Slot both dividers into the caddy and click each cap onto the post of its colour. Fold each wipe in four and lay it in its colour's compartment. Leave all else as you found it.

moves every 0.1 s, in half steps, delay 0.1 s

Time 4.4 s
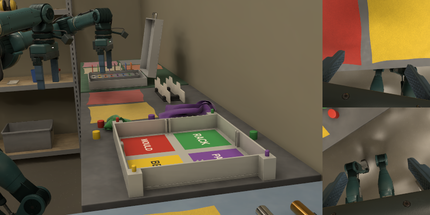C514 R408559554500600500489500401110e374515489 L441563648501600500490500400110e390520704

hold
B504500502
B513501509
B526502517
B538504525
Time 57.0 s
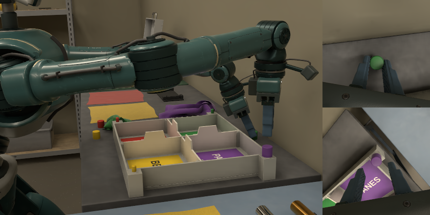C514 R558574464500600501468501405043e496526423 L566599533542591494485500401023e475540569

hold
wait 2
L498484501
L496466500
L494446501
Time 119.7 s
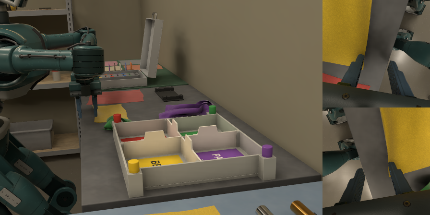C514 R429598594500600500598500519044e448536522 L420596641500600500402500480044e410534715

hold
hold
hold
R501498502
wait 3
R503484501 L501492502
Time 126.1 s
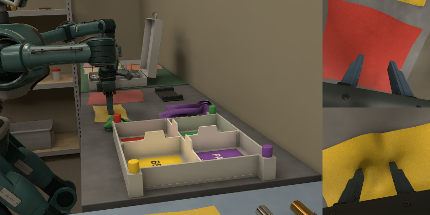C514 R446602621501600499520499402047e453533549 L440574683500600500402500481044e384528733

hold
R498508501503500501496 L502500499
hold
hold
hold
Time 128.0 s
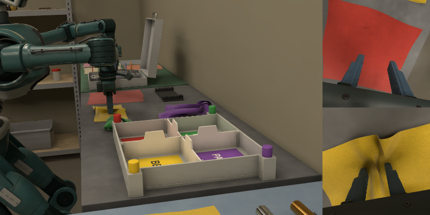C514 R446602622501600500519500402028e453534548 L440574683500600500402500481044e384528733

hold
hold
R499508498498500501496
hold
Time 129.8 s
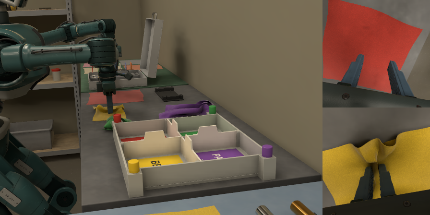C514 R446602621501600500519500402012e453534548 L440574683500600500402500481044e384528733

R499508498500500500497
R499508498500500500505
hold
R500508500499500503490
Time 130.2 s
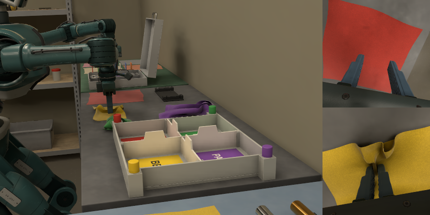C514 R446602621501600500519500402009e453534548 L440574683500600500402500481044e384528733

hold
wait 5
R499500498
R499492498
R500480500
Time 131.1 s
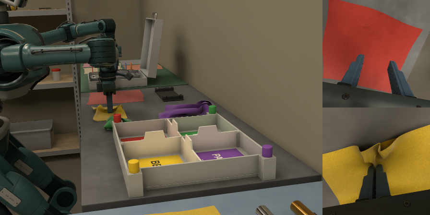C514 R446602621500600500519500402003e453533548 L440574683500600500402500481044e384528733

R500468500
R500466500
R500466500
R499466498e497472499
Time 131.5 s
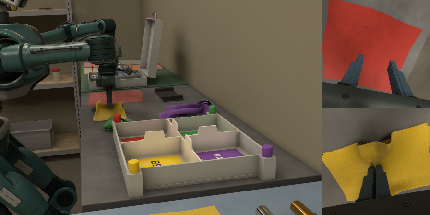C514 R445595622500600500519500402003e453530548 L440574683500600500402500481044e384528733

R499466498e497474499
R500466500
R500468500
R502472499
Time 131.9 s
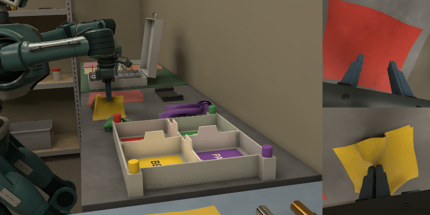C514 R445588621500600500519500402003e452525547 L440574683500600500402500481044e384528733

R500480500
hold
R500498500
hold
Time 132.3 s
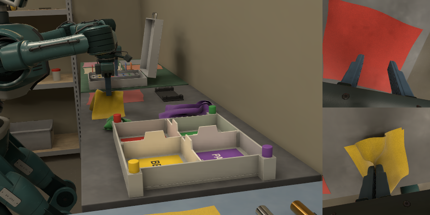C514 R445584621500600500519500402003e452524547 L440574683500600500402500481044e384528733

hold
hold
R502486499
R503468498
R505448497
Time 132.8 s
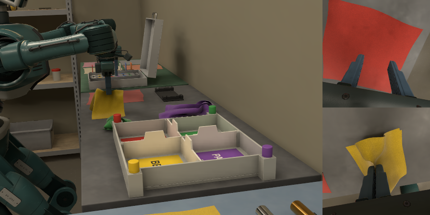C514 R446581621500600500519500402003e452523547 L440574683500600500402500481044e384528733

R505434497
R506430494500498500500
R508430493
R508436490e489464490
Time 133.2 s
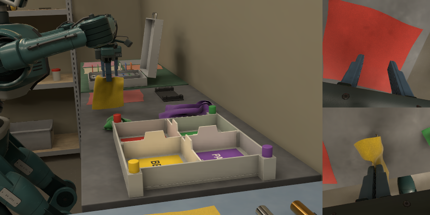C514 R447565620500600500520500402003e450516545 L440574683500600500402500481044e384528733

R509446483
R513454471
R515466463
R518478452
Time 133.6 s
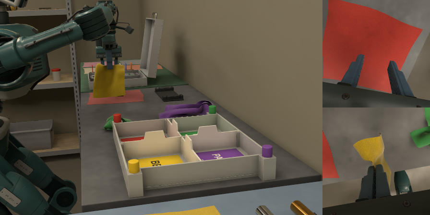C514 R450556614500600500520501402003e448512540 L440574683500600500402500481044e384528733

R520486444499500498500
R523494437
R525500433
R524502432
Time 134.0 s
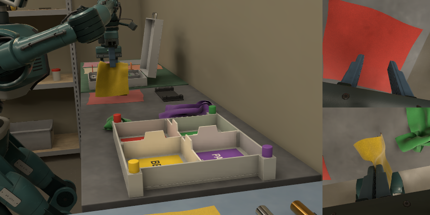C514 R455554601500600500520500402003e446513528 L440574683500600500402500481044e384528733

R524500432
R522500433e478506443
R522500433
R523500430
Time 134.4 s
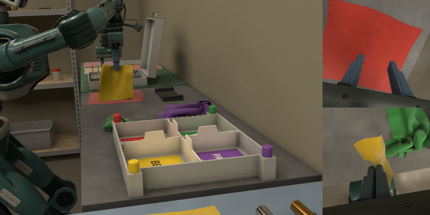C514 R459554586500600500520500402003e442515515 L440574683500600500402500481044e384528733

R524500432
R524500432
R524500432
R524500432
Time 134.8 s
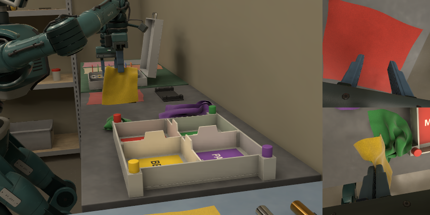C514 R465554571500600500520500402003e436519505 L440574683500600500402500481044e384528733

R524500432
R524500432499500498500e471508464
R521498431e470504466
R521498431
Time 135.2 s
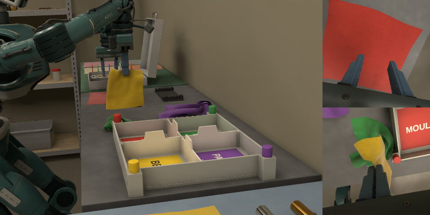C514 R469554556500600500520500402003e430521497 L440574683500600500402500481044e384528733

R524500432
R524500432
R524500432
R522500433
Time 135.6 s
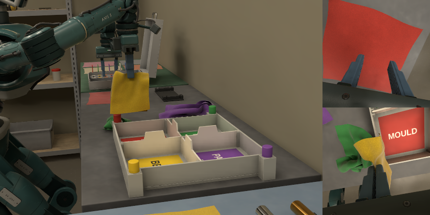C514 R475554541500600501520501402003e425524491 L440574683500600500402500481044e384528733

R522500433
R524500432
R524500432
R522500433
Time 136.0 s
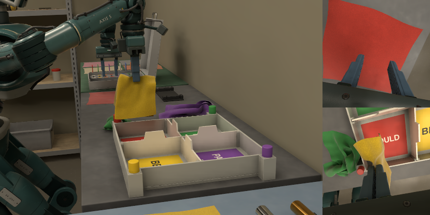C514 R480554526500600501520501402003e421526488 L440574683500600500402500481044e384528733

R522500433e485498490
R523500430
R524498432
R522500433
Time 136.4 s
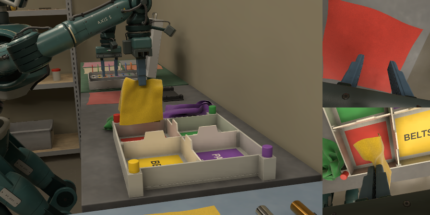C514 R485554512500600501520501402003e419525487 L440574683500600500402500481044e384528733

R524500432
R524500432
R522500435497500499500
R517502447
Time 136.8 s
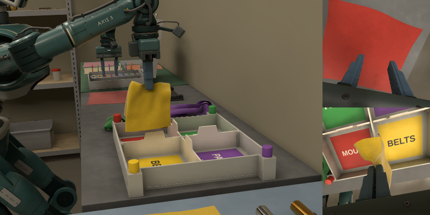C514 R490554497500600501520501402003e420525488 L440574683500600500402500481044e384528733

R512500462
R508500479
hold
hold
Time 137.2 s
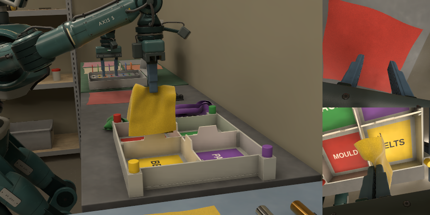C514 R491554492500600500520500402003e421525489 L440574683500600500402500481044e384528733

hold
hold
hold
hold
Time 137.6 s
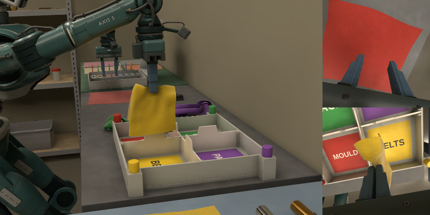C514 R491554492500600500520500402003e421525489 L440574683500600500402500481044e384528733

hold
hold
hold
hold
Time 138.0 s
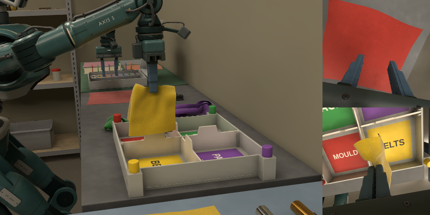C514 R491554492500600500520500402003e421525489 L440574683500600500402500481044e384528733

hold
hold
hold
R498508497
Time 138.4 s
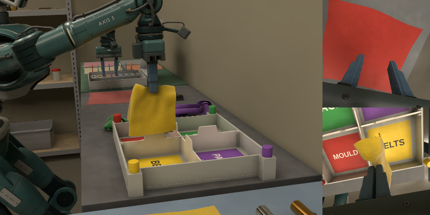C514 R491554492500600500520500402003e421525489 L440574683500600500402500481044e384528733

R499516494
R500528488
R499534487
R497538488
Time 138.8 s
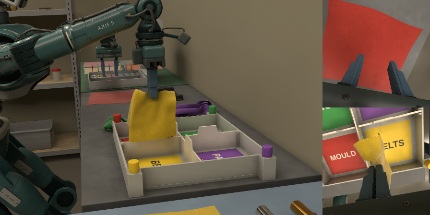C514 R491560490500600500520500402003e420527487 L440574683500600500402500481044e384528733

R500538493
R500538500e489506493
R499538505
R497534514
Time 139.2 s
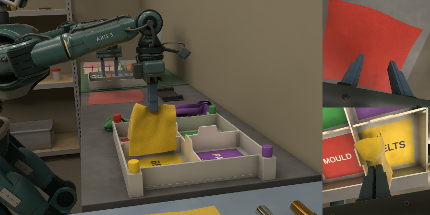C514 R491568489500600500520500402003e418529486 L440574683500600500402500481044e384528733

R496532521
R496522521
R498514515
R498508508502500499500
